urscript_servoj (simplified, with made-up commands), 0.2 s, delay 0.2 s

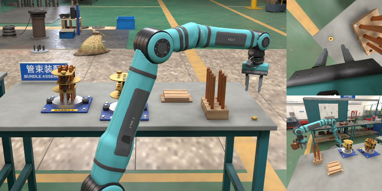R joints 79 18 81 0 82 -37, 216 -759 152, 0 0 -100, 67 75 1, 44. Base. Camera -1176 277 680, 89 -32 -32, -34 -94 0
servoj([1.3703, 0.3069, 1.4072, 0.0057, 1.4269, -0.6429])
rq_move(153)
set_base([0.000, 0.000, 0.0000])

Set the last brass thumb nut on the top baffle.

servoj([1.3900, 0.3494, 1.5087, 0.0048, 1.2842, -0.7156])
